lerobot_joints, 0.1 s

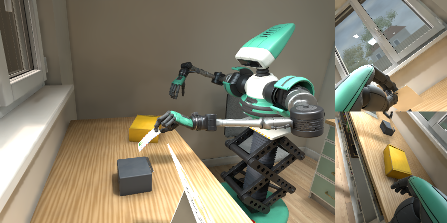R joints 133 105 -103 121 106 -74 -23, 415 -369 168, -1 1 -100, 77 64 0, 93, tips 15 -8 124, 21 101 125, 4 101 126, -12 102 122, -28 101 104. L joints 100 54 -102 104 -20 -48 109, 712 183 171, 81 -6 -58, -58 4 -82, 0, tips 15 -39 124, 23 -51 125, 6 -52 125, -10 -41 59, -22 -40 54. Torso joints 163. Base. Camera 914 916 495, -30 -90 -31, -95 30 5
{"right_j1.pos": 133.4, "right_j2.pos": 104.9, "right_j3.pos": -102.9, "right_j4.pos": 120.6, "right_j5.pos": 106.5, "right_j6.pos": -73.7, "right_j7.pos": -22.9, "right_grip.pos": 97, "right_thumb_x.pos": 14.9, "right_thumb_y.pos": -7.7, "right_thumb_z.pos": 124.3, "right_index_x.pos": 20.7, "right_index_y.pos": 100.8, "right_index_z.pos": 125.4, "right_middle_x.pos": 4.0, "right_middle_y.pos": 100.6, "right_middle_z.pos": 125.6, "right_ring_x.pos": -12.3, "right_ring_y.pos": 102.0, "right_ring_z.pos": 121.6, "right_little_x.pos": -27.9, "right_little_y.pos": 101.0, "right_little_z.pos": 104.1, "left_j1.pos": 100.5, "left_j2.pos": 54.4, "left_j3.pos": -101.7, "left_j4.pos": 104.1, "left_j5.pos": -19.5, "left_j6.pos": -48.0, "left_j7.pos": 109.4, "left_grip.pos": 0, "left_thumb_x.pos": 15.1, "left_thumb_y.pos": -38.8, "left_thumb_z.pos": 124.0, "left_index_x.pos": 23.5, "left_index_y.pos": -51.0, "left_index_z.pos": 125.2, "left_middle_x.pos": 5.9, "left_middle_y.pos": -51.7, "left_middle_z.pos": 124.6, "left_ring_x.pos": -10.3, "left_ring_y.pos": -41.5, "left_ring_z.pos": 58.7, "left_little_x.pos": -21.6, "left_little_y.pos": -40.3, "left_little_z.pos": 53.9, "t1.pos": 163.2, "forward.pos": 0.0, "left.pos": 0.0, "turn_left.pos": 0.0}

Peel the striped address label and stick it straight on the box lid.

{"right_j1.pos": 133.5, "right_j2.pos": 104.9, "right_j3.pos": -102.8, "right_j4.pos": 120.6, "right_j5.pos": 106.6, "right_j6.pos": -73.9, "right_j7.pos": -22.8, "right_grip.pos": 97, "right_thumb_x.pos": 14.9, "right_thumb_y.pos": -7.6, "right_thumb_z.pos": 123.9, "right_index_x.pos": 20.4, "right_index_y.pos": 101.3, "right_index_z.pos": 126.0, "right_middle_x.pos": 4.0, "right_middle_y.pos": 100.8, "right_middle_z.pos": 125.6, "right_ring_x.pos": -12.4, "right_ring_y.pos": 101.9, "right_ring_z.pos": 121.6, "right_little_x.pos": -27.9, "right_little_y.pos": 100.8, "right_little_z.pos": 103.7, "left_j1.pos": 101.2, "left_j2.pos": 48.9, "left_j3.pos": -101.5, "left_j4.pos": 105.2, "left_j5.pos": -17.2, "left_j6.pos": -51.1, "left_j7.pos": 107.3, "left_grip.pos": 0, "left_thumb_x.pos": 15.4, "left_thumb_y.pos": -42.3, "left_thumb_z.pos": 122.9, "left_index_x.pos": 23.1, "left_index_y.pos": -48.9, "left_index_z.pos": 124.4, "left_middle_x.pos": 6.5, "left_middle_y.pos": -50.1, "left_middle_z.pos": 124.4, "left_ring_x.pos": -10.0, "left_ring_y.pos": -41.4, "left_ring_z.pos": 58.6, "left_little_x.pos": -21.3, "left_little_y.pos": -40.4, "left_little_z.pos": 54.1, "t1.pos": 162.5, "forward.pos": 0.0, "left.pos": 0.1, "turn_left.pos": 0.0}
